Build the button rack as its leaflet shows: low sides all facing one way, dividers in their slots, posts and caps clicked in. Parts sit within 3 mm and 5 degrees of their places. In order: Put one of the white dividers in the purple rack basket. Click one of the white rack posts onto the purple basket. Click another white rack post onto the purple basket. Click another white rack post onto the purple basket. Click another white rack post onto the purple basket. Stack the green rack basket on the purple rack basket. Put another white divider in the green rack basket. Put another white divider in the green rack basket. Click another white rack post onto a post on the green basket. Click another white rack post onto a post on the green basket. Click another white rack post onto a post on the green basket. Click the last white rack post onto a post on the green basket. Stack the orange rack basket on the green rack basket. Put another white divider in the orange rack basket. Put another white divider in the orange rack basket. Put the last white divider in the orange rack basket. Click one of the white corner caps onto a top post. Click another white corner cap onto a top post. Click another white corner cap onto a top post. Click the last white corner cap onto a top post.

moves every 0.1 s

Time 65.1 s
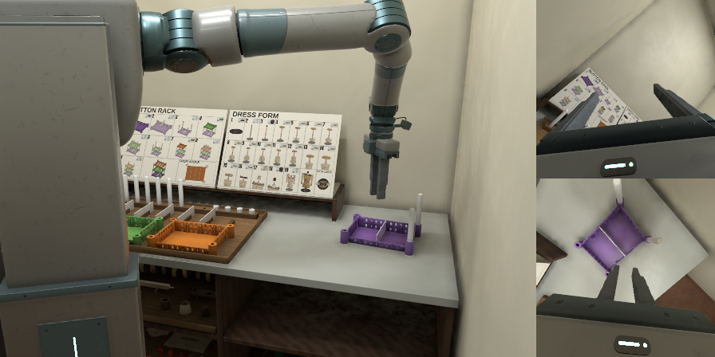C517 R579618594500600500528500404030e564498528 L357571615537463586538422450128e309608476

R436499531500496500500
R436499531500496500500
R436499530500496500500
R435500531500497501500
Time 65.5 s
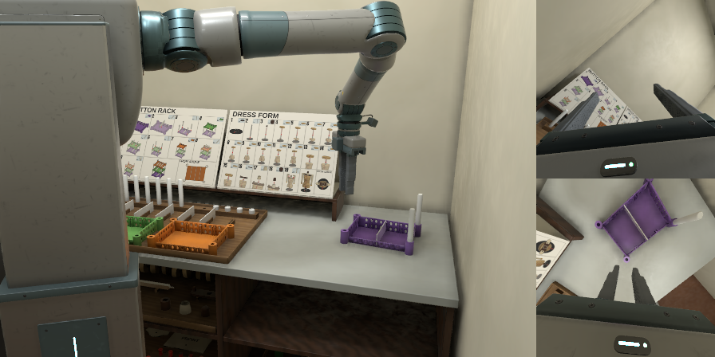C517 R558618605500600500532500405030e564501534 L357571615537463586538422450128e309608476

R436500530500497501500
R436500531500496501500
R436499530501496500500
R436499531501496500500
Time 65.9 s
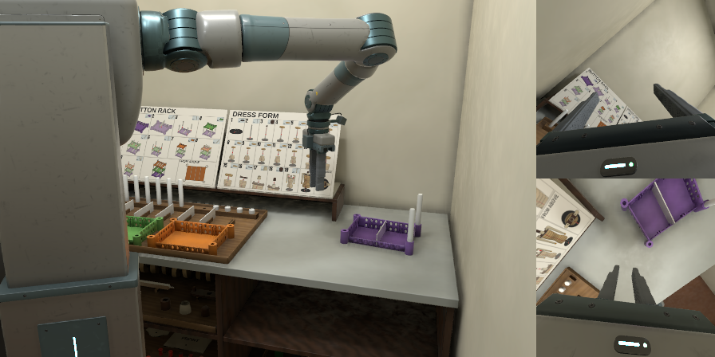C517 R537619615500600500536500407030e562507545 L357571615537463586538422450128e309608476

R436499530501497500500
R435499531500497500500
R436499531500497500500
R436499531500496500500
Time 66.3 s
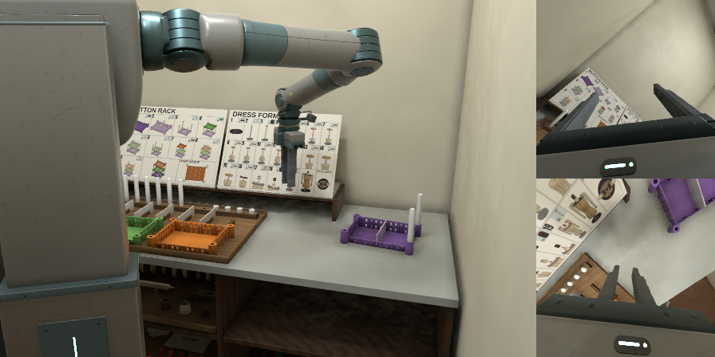C517 R516619626500600500540500408030e557514559 L357571615537463586538422450128e309608476

R436499531500496500500
R436499530500496500500e473519550
R436499530500497500500
R436499531501497500500
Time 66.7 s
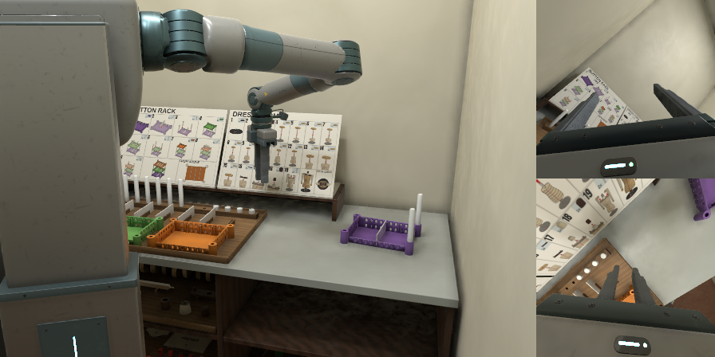C517 R494619636500600500543500410030e549521575 L357571615536463586538422450128e309608476

R436499531501496500500
R436499530501496500500
R436499530500496500500
R436499530500497500500
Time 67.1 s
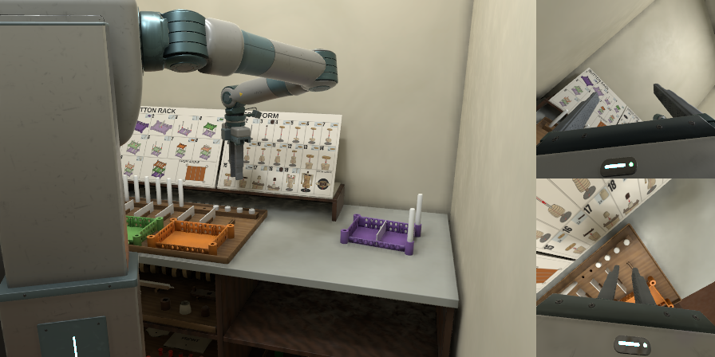C517 R473619646500600500547500412030e536527590 L357571615537463586538422450128e309608476

R436499531501497500500
R436499531501497500500
R436499531501496500500
R436499530500496500500e443508538
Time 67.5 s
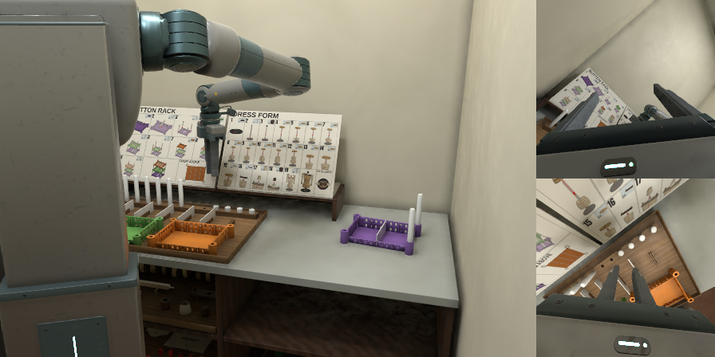C517 R452619657500600500551500414030e519532604 L357571615536463586538422450128e309608476

R437499530501496500500e442506535
R441501528501497500500e442507531
R446504526501497500500e446507525
R455508521
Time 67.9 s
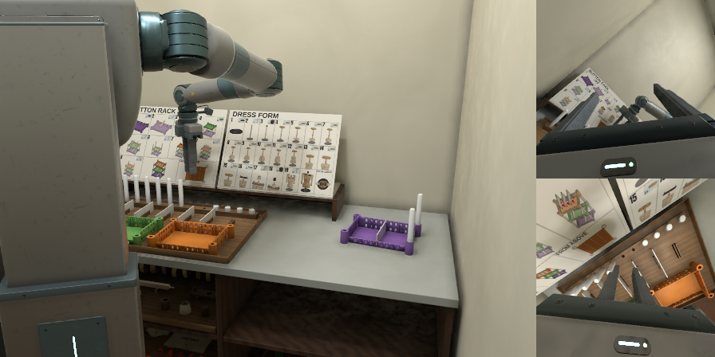C517 R432620666500600499554499416030e500534615 L357571615536463586538422450128e309609476

R464510517501498500500
R475509511
R483507507
hold
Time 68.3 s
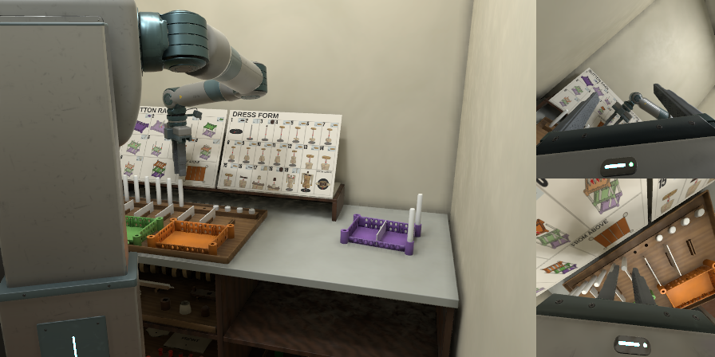C517 R424624670500600500555499416030e489536619 L357571615537463586538422450128e309609476

hold
hold
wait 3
R501499500
hold
